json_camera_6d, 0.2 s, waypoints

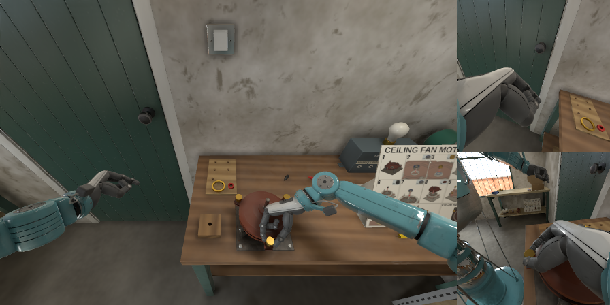R 122 253 510, -28 96 0, -92 -27 29, 9, tips 15 30 124, 15 62 125, 6 44 64. L -285 95 530, 63 17 76, 57 56 -60, 0, tips 21 -44 80, 18 -48 124, 6 -44 74. Base. Head 0 43. Camera 631, 0 -73 -68
{"right": {"position": [0.122, 0.253, 0.510], "rotation": [-0.279, -0.076, -0.957, -0.919, -0.268, 0.289], "gripper": 0.009, "thumb": [0.015, 0.030, 0.124], "index": [0.015, 0.062, 0.125], "middle": [0.006, 0.044, 0.064]}, "left": {"position": [-0.285, 0.095, 0.530], "rotation": [0.526, -0.811, -0.256, 0.571, 0.560, -0.600], "gripper": 0.000, "thumb": [0.021, -0.044, 0.080], "index": [0.018, -0.048, 0.124], "middle": [0.006, -0.044, 0.074]}, "base": [0.000, 0.000, 0.000], "head": [-0.002, 0.750]}

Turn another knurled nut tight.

{"right": {"position": [0.123, 0.253, 0.510], "rotation": [-0.457, -0.151, -0.877, -0.764, -0.439, 0.473], "gripper": 0.000, "thumb": [0.019, 0.063, 0.110], "index": [0.021, 0.033, 0.111], "middle": [0.006, 0.045, 0.063]}, "left": {"position": [-0.285, 0.095, 0.530], "rotation": [0.526, -0.811, -0.256, 0.571, 0.560, -0.600], "gripper": 0.000, "thumb": [0.022, -0.044, 0.080], "index": [0.018, -0.048, 0.124], "middle": [0.006, -0.043, 0.074]}, "base": [0.000, 0.000, 0.000], "head": [-0.003, 0.748]}
